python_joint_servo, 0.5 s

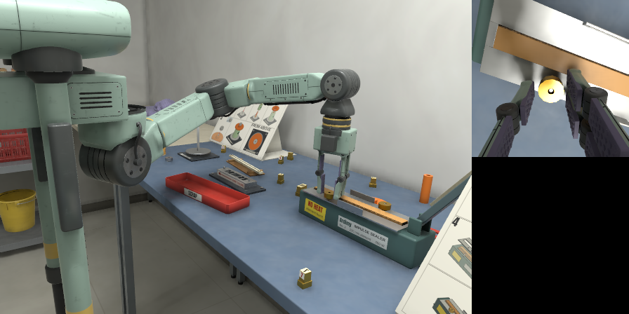R joints -28 105 79 100 73 98 -95, 671 -205 950, 0 0 -100, 34 -94 0, 33. Torso joints 619. Base. Camera 17 -745 1246, 55 79 -27, 82 -56 2
arm.servo_j([-0.482, 1.832, 1.378, 1.752, 1.277, 1.708, -1.665])
arm.gripper.move(0.033)
torso.move(0.619)
base.move(0.000, 0.000, 0.000)

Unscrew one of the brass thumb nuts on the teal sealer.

arm.servo_j([-0.471, 1.787, 1.347, 1.752, 1.313, 1.747, -0.517])
